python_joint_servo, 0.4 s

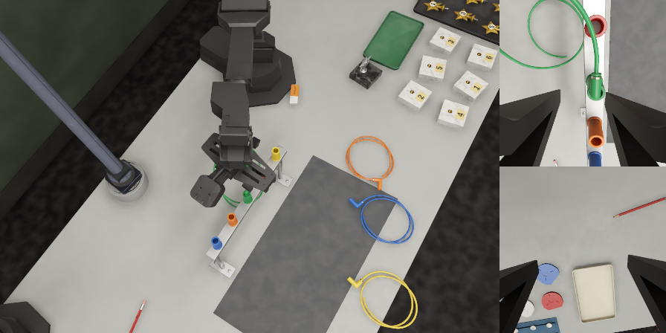R joints -3 -19 91 4 109 -4, 301 -466 1171, 0 7 -100, -4 100 7, 66. L joints 54 13 72 2 95 -35, 307 125 1079, -3 -1 -100, 100 2 -3, 33. Camera 610 -121 1968, -32 28 -91, 78 63 -7
right.servo_j([-0.044, -0.338, 1.593, 0.078, 1.895, -0.064])
right.gripper.move(0.066)
left.servo_j([0.936, 0.232, 1.252, 0.029, 1.665, -0.613])
left.gripper.move(0.033)

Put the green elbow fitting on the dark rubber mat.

left.servo_j([0.908, 0.242, 1.327, 0.029, 1.580, -0.638])
